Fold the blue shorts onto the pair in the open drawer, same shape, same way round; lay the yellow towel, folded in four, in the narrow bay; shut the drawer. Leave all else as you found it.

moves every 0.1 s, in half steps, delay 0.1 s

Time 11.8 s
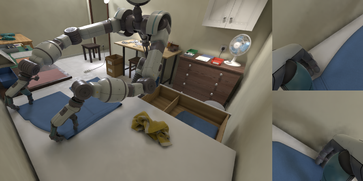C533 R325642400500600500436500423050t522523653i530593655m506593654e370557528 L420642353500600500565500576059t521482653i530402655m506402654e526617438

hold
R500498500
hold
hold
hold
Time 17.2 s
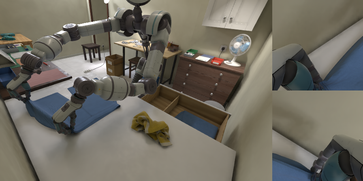C533 R328631404498600497435496424000t523544653i533563655m506560653e365550536 L421637355498600497564504576001t520460654i526438654m506438654e529618438

R526458533497500503500 L516476517497500503500
R526456533497500503500 L515476519495500503500
R526460533497500503500t501528490 L514480517495500505500
R525460531497500503500 L514482517497500505500
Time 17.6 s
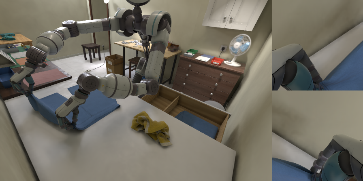C533 R333622410495600494436492424000t523544653i533563655m506560653e360545546 L424632358495600494564508576001t520460654i526438654m506438654e533620440

R527460529497500503500 L516478517497500503500
R527460531497500503500 L516480517497500503500
R530468534497500503500m500494497 L516482519495500503500
R531474538495500503500 L519488522495500503500
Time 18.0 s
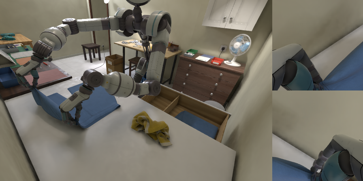C533 R339614416492599491436488424000t523544654i533564655m506560653e357542555 L427628362492599491564512576001t520460654i526438654m506438654e537623441

R531480540495500503500 L519490522495500503500
R531480540497500503500t501528489 L519490522497500505500
R533478538497498503500 L519490522497500505500
R533478538497498503500 L519490522495500503500
